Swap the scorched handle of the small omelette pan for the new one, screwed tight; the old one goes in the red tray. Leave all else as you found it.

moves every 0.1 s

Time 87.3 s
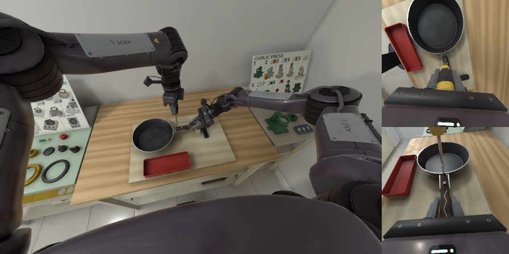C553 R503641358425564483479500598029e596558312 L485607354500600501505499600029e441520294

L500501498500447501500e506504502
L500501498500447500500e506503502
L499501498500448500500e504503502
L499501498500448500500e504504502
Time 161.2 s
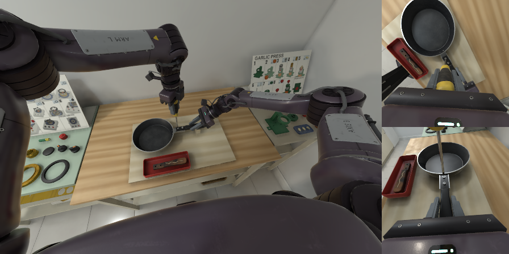C553 R503641357425564485480500598028e597558311 L486605353500600500533500594029e441518293

L499499498500449500500e505500501
L499499498500448500500e504502502
L499499498500448500500e504503502
L499499498500448500500e505502501
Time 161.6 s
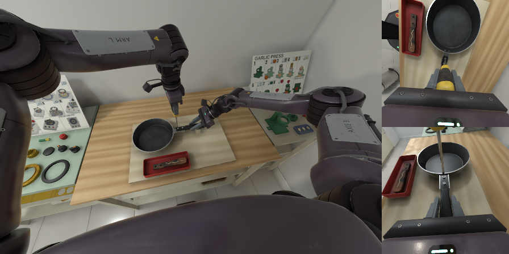C553 R503641357425564485480500598028e597558311 L486605353500600500456500590029e441519294

L500499498500448500500e505502501
L500499498500448500500e504502501
L499499498500448500500e504501501
L499499498500449500500
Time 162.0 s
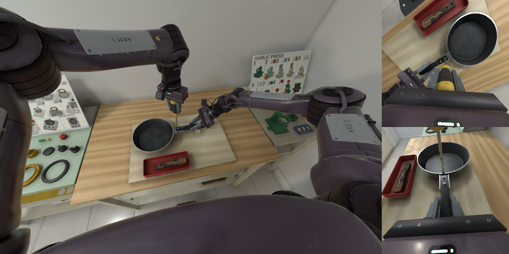C553 R503641357425564485480500598028e597558311 L486605353499600500405499532029e442518293

L499500498500452500500
L499504499500470500500
L499506499500493500500
L499503498500520500500
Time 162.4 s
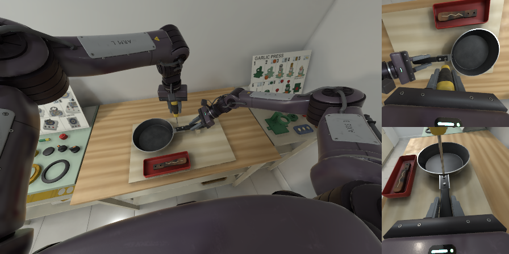C553 R503641357425564485480500598028e597558311 L486606353500600500400500498029e441522295

L498502497500542500500
L498502498500551500500e508490496
L498501498500553501500
L499501498500553501500
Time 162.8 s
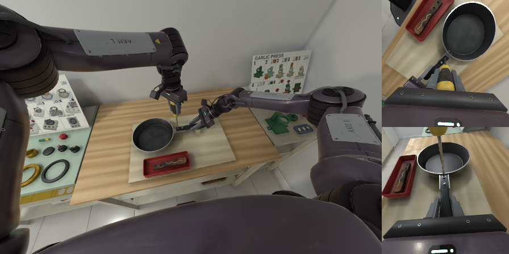C553 R503641357425564485480500598028e597558311 L486606353500600500429500570029e442517293

L499501498500552501500
L499501498500552500500e510488495
L498501498500553500500
L498501498500553500500e508494497
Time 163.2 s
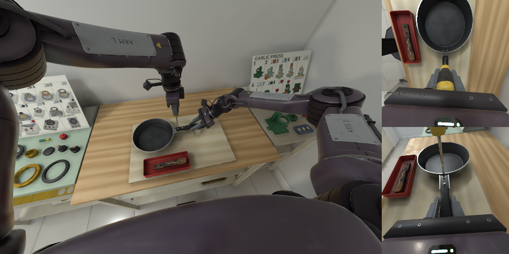C553 R503641357425564485480500598028e597558311 L486607354500600500500500600029e445512291

L499501498500552501500e504501500
L499501498500552501500e503504502
L499501498500552500500
L499501498500552500500e503502501
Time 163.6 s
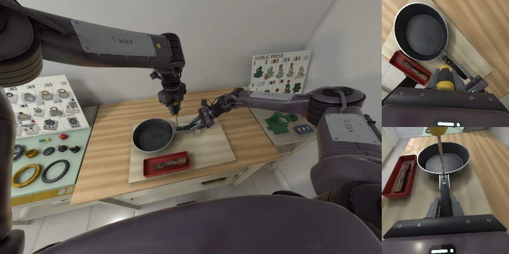C553 R503641357425564485480500598028e597558311 L486607354501600501571499570029e446511290

R499500499500500500500 L499501498500552500500e503505503
L499501499500552500500e503505503
L499501498500552500500e503505503
L499501498500552500500e503503502
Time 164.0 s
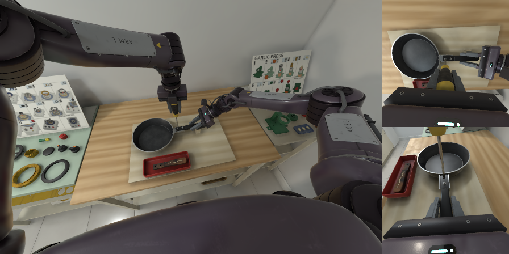C553 R503641357425564484480500598028e597558311 L486606354501600501600499498029e446511290

L499501498500552500500e504501501
L499501498500552500500e504503502
L499501498500552500500e504503502
L499501498499552500500e505504502
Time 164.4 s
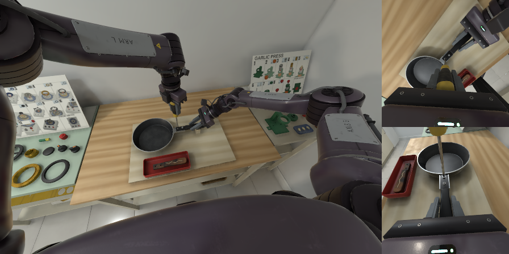C553 R503641357425564484480500598028e597558312 L486606354501600500576500435029e446511290

L499501498499552500500e504505503
L499501497500552500500e503504503
L499501497500552500500e504503502
L499501497500552500500e504503502
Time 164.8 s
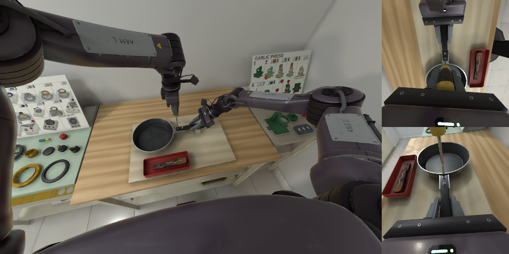C553 R503641357425564484480500598028e597558312 L486606354501600500497500400029e446511290

L499501498499549500500e504505503
L499501498499530500500
L499501498500510500500
L499501497500502500500
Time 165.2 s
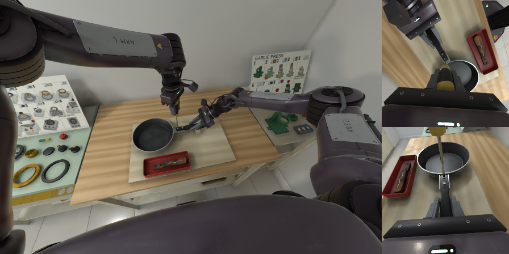C553 R503641357425564484480500598028e597558312 L486607354500600500461500408029e446511290

hold
L499500498
L499497498
L498494498499496500500
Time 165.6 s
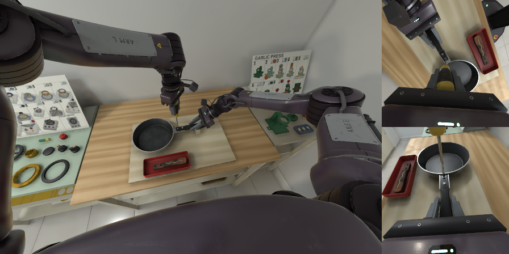C553 R503641357425564484480500598028e597558311 L486606353500600500462500408029e446511290

L498495498500478500500
L499497499500458500500
L499499499500449500500
L499499499500448500500
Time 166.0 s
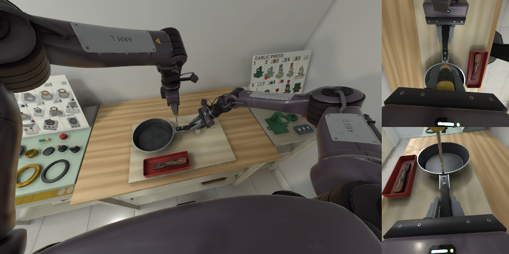C553 R503641357425564484480500598028e597558311 L486605353500600500523500403029e444514292

L499500499500448500500
L499499499500449500500
L499499498500449500500e500509504
L499499499500448500500e502504502
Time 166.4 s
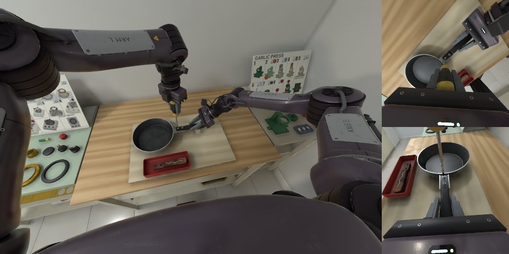C553 R503641357425564484480500598028e597558311 L486605353501600500585499447029e441518294

L499499499500448500500e503503502
L499499498500448500500e503502501
L499500498500448500500e504501501
L499499498500448500500e504502502
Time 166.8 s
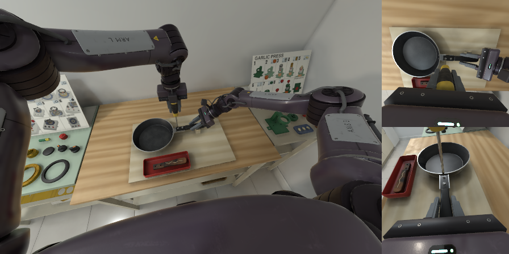C553 R503641357425564484480500598028e597558311 L486605353500600500599500514029e441519294

L499499498500448500500e503503502
L499500498500449500500e504502501
L499500498500449500500e505499500
L499499499500448500500e505501501
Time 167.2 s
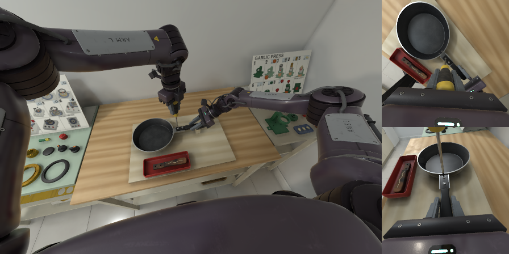C553 R503641357425564484480500598028e597558311 L486605353500600500552500586029e442518294

L499499499500448500500e504503502
L499499498500448500500e503503502
L499499498500448500500e503502501
L499499498500448500500e504502501
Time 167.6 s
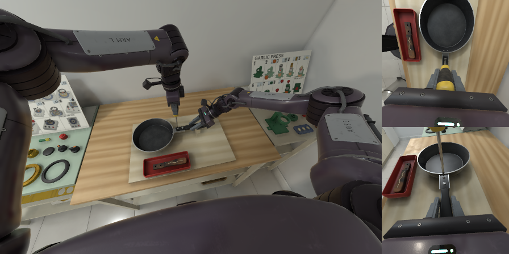C553 R503641357425564484480500598028e597558311 L486605353500600500475500597029e442519294

L499499498500448500500e505501501
L500499498500448500500e504500500
L500499498500448500500e503504502
L499499498500448500500e503503502
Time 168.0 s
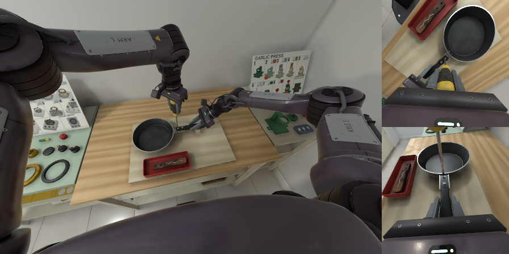C553 R503641357425564484480500598028e597558311 L486605353499600500413500550029e442519294

L499500498500449500500e502503501
L499500498500452500500e503503501
L499503499500470500500
L499505499500493500500
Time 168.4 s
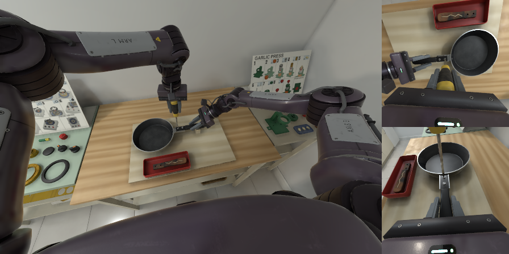C553 R503641357425564484480500598028e597558311 L486606353499600499400499497029e442519294

L499504498500520499500
L498503498500542500500
L498502498500551500500
L499502498500553500500
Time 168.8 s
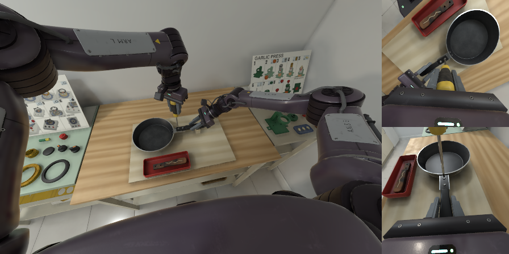C553 R503641357425564484480500598028e597558312 L486606354500600500416500554029e442517293

L499502498500553501500e511490496
L499502498500553501500
L498502498500553501500
L498501498500553501500e508496498
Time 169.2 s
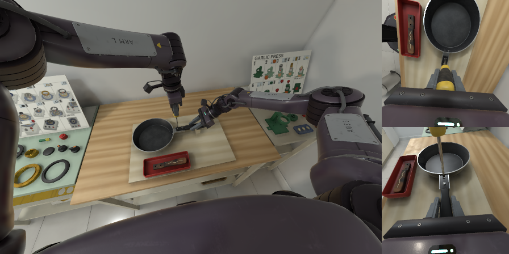C553 R503641357425564484480500598028e597558312 L486607353500600501480499598029e445512291

L498501499500553500500e505501501
L498501499500552500500e504503502
L499501498500552501500e503504502
L499501498500552501500e504503502
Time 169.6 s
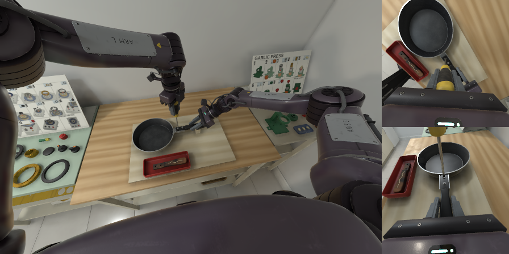C553 R503641357425564484480500598028e597558312 L486607354500600501548499588029e446511290

L499501498500552500500e504501501
L499501498500552500500e503503502
L499501498500552500500e503504502
L499501499500552500500e504503502
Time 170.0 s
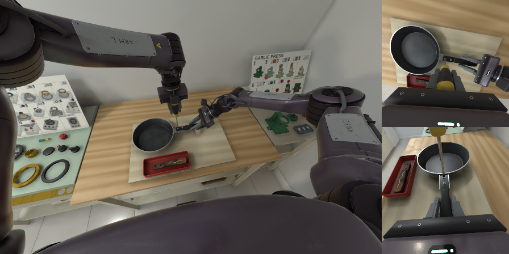C553 R503641357425564484480500598028e597558311 L486607354500600501596499528029e446511290

L499501498500552500500e504503502
L499501498500552500500e503504503
L499501498500552500500e504503502
L499501498500552500500e504503502
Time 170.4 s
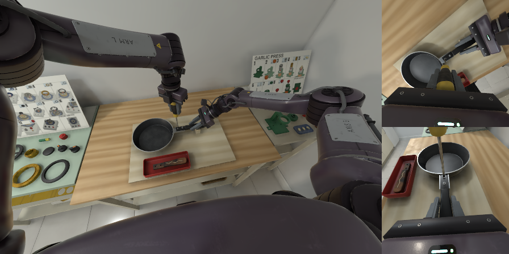C553 R503641357425564484480500598028e597558311 L486607354501600500582500443029e446511290

L499501498500553500500e504503502
L499501498500553500500e504503502
L499501498500552500500e504503502
L499501497500552500500e504502502
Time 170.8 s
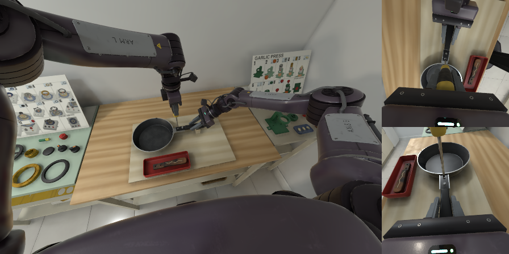C553 R503641357425564484480500598028e597558312 L486607354501600500527500404029e446511290

L499501497500552500500e504502502
L499501498500549500500e503506504
L499501498499530500500
L499501498499510500500
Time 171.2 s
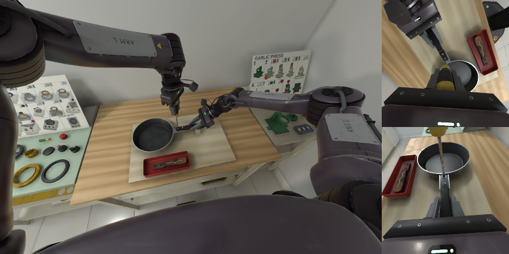C553 R503641357425564484480500598028e597558312 L486607354501600500463500407029e446511290

hold
hold
L499497498500500500500
L499494498500496500500
L499495498500478500500
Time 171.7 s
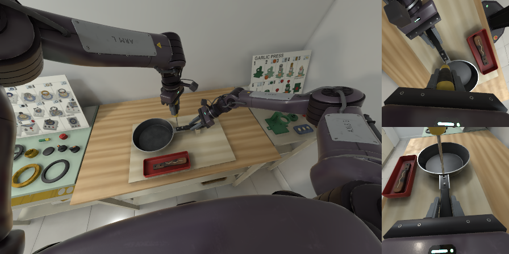C553 R503641357425564484480500598028e597558311 L486606353500600500463500407029e446511290

L499497499500458500500
L499499499500450500500
L499499499500448500500
L499500499500448500500
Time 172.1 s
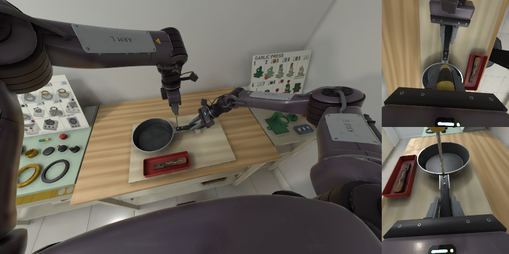C553 R503641357425564484480500598028e597558311 L486605353500600500532500405029e443515292

L499499499500449500500
L498499498500449500500e499510505
L498499499500448500500e502504502
L499500498500448500500e504502501
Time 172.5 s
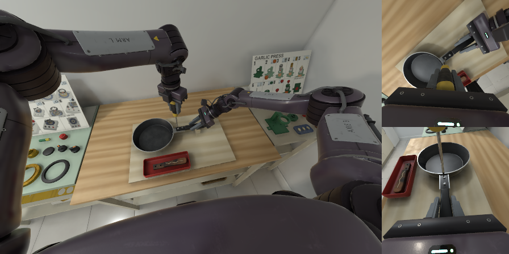C553 R503641357425564484480500598028e597558311 L486605354500600500590500457029e442519294

L500499498500449500500e504501501
L500499498500449500500e503502501
L499499499500448500500e503502501
L499500499500448500500e503502501
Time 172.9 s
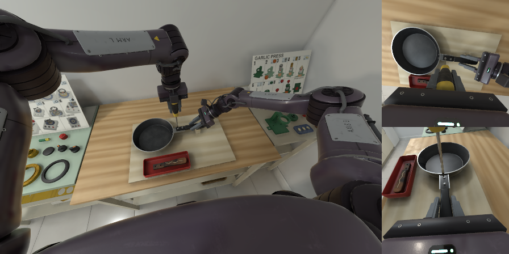C553 R503641357425564484480500598028e597558311 L486605353500600500597500524029e442519294

L499499498500448500500e504501501
L499499498500448500500e504500500
L499499498500448500500e503502501
L499499498500448500500e503503502
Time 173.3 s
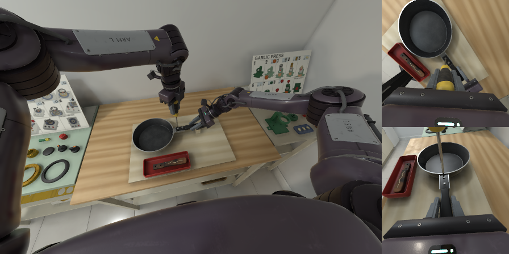C553 R503641357425564484480500598028e597558311 L486605353500600500543500590029e442518294

L498500498500448500500e504502502
L499500498500449500500e504502501
L500499498500448500500e504502501
L499499498500448500500e505501501
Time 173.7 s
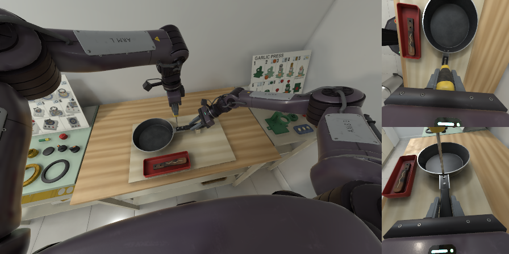C553 R503641357425564484480500598028e597558311 L486605353500600500466500594029e442519294

L499499498500448500500e503503502
L499499498500448500500e503503502
L499499499500448500500e503501500
L499499499500448500500
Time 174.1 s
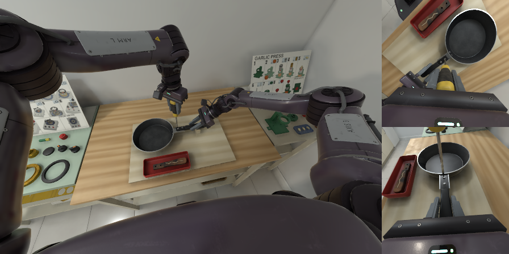C553 R503641357425564484480500598028e597558311 L486605353499600500409500541029e442519294

L500500498500452500500
L499503498500470500500
L499506499500493500500
L499504499500521499500
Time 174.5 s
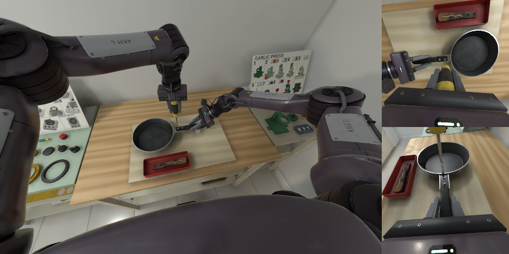C553 R503641357425564484480500598028e597558311 L486606353500600499400500498029e441522295

L499503498501542500500
L498502498501551500500e508489497
L499502498500553500500
L499502498500553501500
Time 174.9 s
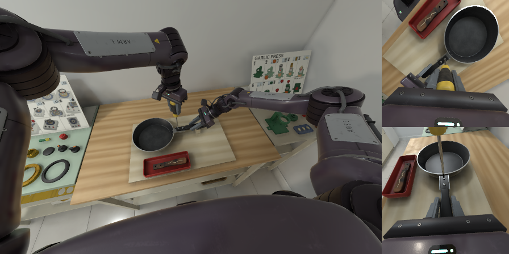C553 R503641357425564484480500598028e597558312 L486606354500600500422500562029e442518294

L499502498500553501500
L499502498500553500500e511489495
L498502498500554500500
L498502498500554501500e509495498
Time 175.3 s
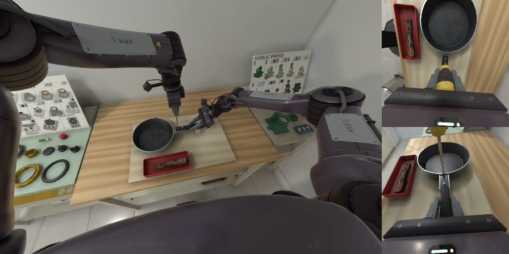C553 R503641357425564484480500598028e597558312 L486606354501600500490500599029e445512291

L499502498500553501500e507500501
L499501499500552501500e504502501
L498501498500553500500e503502501
L498501498500553500500e503503502
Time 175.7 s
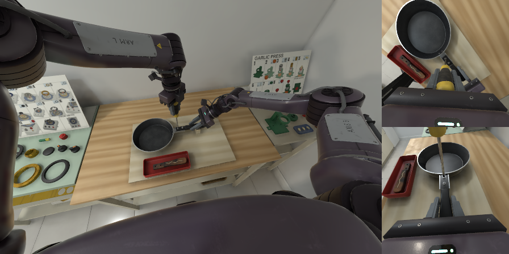C553 R503641357425564484480500598028e597558312 L486607354500600500556500583029e446511290

L499501498500553500500e503503502
L499501498500553501500e504503502
L499501498500552501500e504503502
L499501498500552500500e503503502
